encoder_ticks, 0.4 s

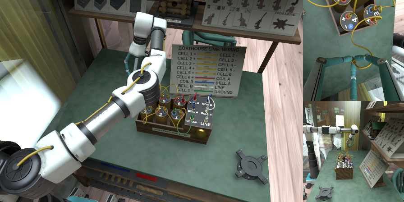R joints 96 41 -98 49 -71 99 57, 630 -295 245, -19 21 -96, -63 72 28, 8, tips 0 -11 198, 9 4 199, -10 5 199. Torso joints 455. Base. Camera -84 -555 992, 60 14 -78, 19 -98 -3
3138,2511,938,2600,1239,3176,2702,8,0,-11,198,9,4,199,-10,5,199,455,0,0,2048

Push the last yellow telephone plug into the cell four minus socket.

3101,2606,935,2621,1235,3169,2683,0,0,-9,197,2,2,197,-4,3,197,455,0,0,2048
